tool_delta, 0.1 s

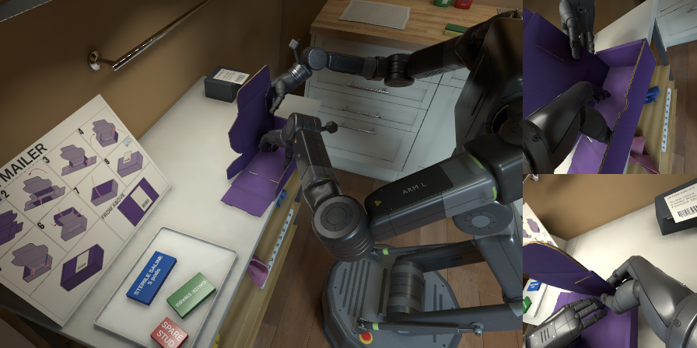R 28 615 900, -26 47 -84, -84 32 43, 4, tips 15 29 123, 20 46 123, 4 50 124, -13 53 122, -28 52 110. L 68 704 774, -9 100 -1, 37 2 -93, 96, tips 13 9 124, 21 -100 126, 4 -103 125, -13 -103 122, -28 -101 104. Base. Camera 1539, 1 70 71, 100 -2 0

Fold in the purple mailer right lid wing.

R499500500498500498496t501511497i500492497m500496499r500497499l502498499 L500502508498500500485t502494502i500501500m500502500r500500500l500499500 B500500500
